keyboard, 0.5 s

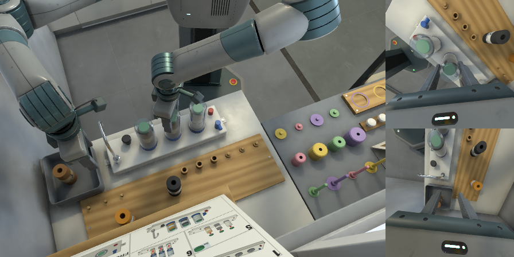R -261 722 264, 0 100 0, 37 0 -93, 55. L -57 827 421, 0 100 0, -27 0 -96, 58. Base. Camera 964, 1 90 43, 100 -1 0

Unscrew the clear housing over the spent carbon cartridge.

L> e29 z15
